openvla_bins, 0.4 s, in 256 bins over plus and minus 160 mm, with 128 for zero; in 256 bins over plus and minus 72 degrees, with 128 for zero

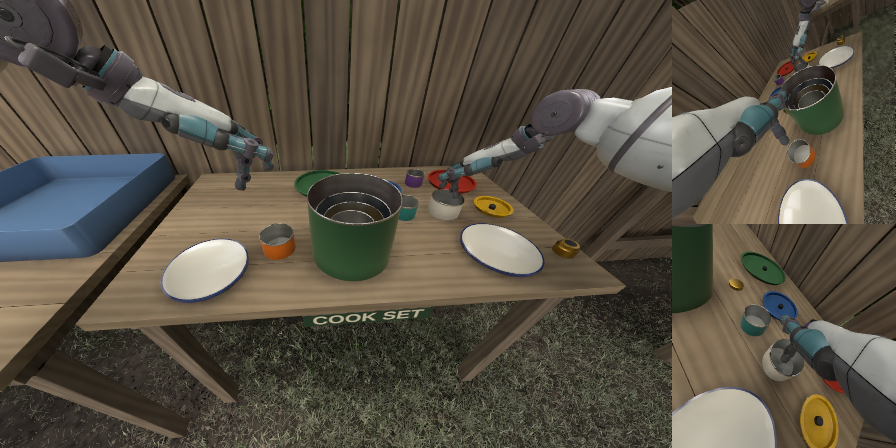R 388 -78 640, 7 83 55, -56 -42 71, 0, tips 73 128 91, 30 101 154, 6 161 147. L -204 -71 403, -1 77 63, -72 44 -54, 0, tips 73 -128 91, 30 -86 154, 6 -161 147. Base. Head -4 39. Camera 439, 0 -78 -63

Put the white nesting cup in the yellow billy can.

129 145 141 128 128 128 0 128 128 128 128 128 128 128 128 128 128 128 128 128 128 128 0 128 128 128 128 128 128 128 128 128 128 128 128 128 128
